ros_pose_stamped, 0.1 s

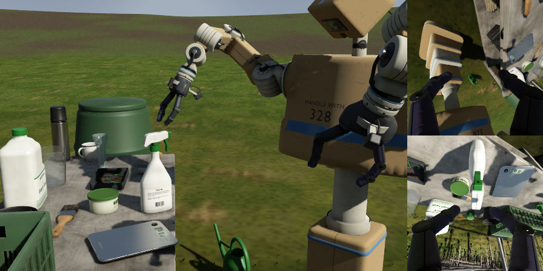R 260 -532 1188, 46 -19 -87, 39 92 0, 50, tips 0 -33 146, 0 33 146. L 451 141 1197, -13 -47 -87, 50 -79 35, 78, tips 0 48 147, 0 -47 147. Camera 1177 439 1434, -74 -64 -22, -66 75 -1
right_pose: {position: {x: 0.2595, y: -0.5318, z: 1.1885}, orientation: {x: 0.190, y: 0.947, z: -0.051, w: 0.254}}
right_gripper: {position: 0.0495}
right_thumb: {thumb_x: 0.0000, thumb_y: -0.0334, thumb_z: 0.1462}
right_index: {index_x: 0.0000, index_y: 0.0327, index_z: 0.1464}
left_pose: {position: {x: 0.4509, y: 0.1411, z: 1.1973}, orientation: {x: 0.939, y: 0.236, z: -0.123, w: 0.218}}
left_gripper: {position: 0.0781}
left_thumb: {thumb_x: 0.0000, thumb_y: 0.0479, thumb_z: 0.1465}
left_index: {index_x: 0.0000, index_y: -0.0468, index_z: 0.1468}

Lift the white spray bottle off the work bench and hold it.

right_pose: {position: {x: 0.2603, y: -0.5318, z: 1.1878}, orientation: {x: 0.190, y: 0.947, z: -0.051, w: 0.254}}
right_gripper: {position: 0.0447}
right_thumb: {thumb_x: 0.0000, thumb_y: -0.0294, thumb_z: 0.1462}
right_index: {index_x: 0.0000, index_y: 0.0297, index_z: 0.1463}
left_pose: {position: {x: 0.4510, y: 0.1409, z: 1.1972}, orientation: {x: 0.939, y: 0.236, z: -0.123, w: 0.217}}
left_gripper: {position: 0.0779}
left_thumb: {thumb_x: 0.0000, thumb_y: 0.0477, thumb_z: 0.1465}
left_index: {index_x: 0.0000, index_y: -0.0468, index_z: 0.1469}
